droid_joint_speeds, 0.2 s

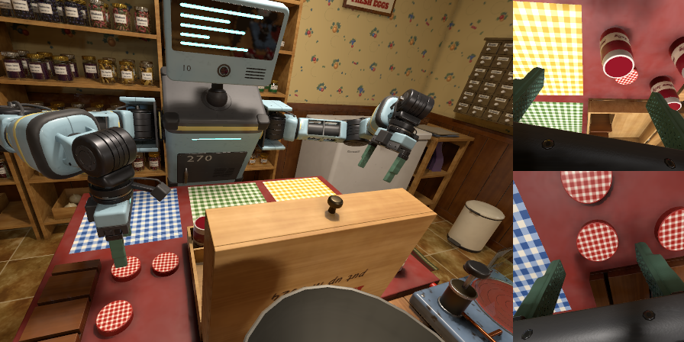R joints 139 47 -95 96 -78 95 -41, 542 -262 77, 0 0 -100, 100 1 0, 76. L joints 122 70 -56 91 -70 111 -68, 480 416 175, 7 -36 -93, 98 -13 12, 110. Torso joints 311. Base. Camera 978 -167 468, -83 34 -45, 32 94 11

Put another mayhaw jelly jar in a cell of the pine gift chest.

[-0.02, 0.00, -0.01, 0.00, -0.01, -0.02, -0.01, 0.31, 0.38, -0.28, -0.53, -0.06, -0.17, 0.05, 0.28, 0.00, 0.009, 0.000, 0.000, 0.00]
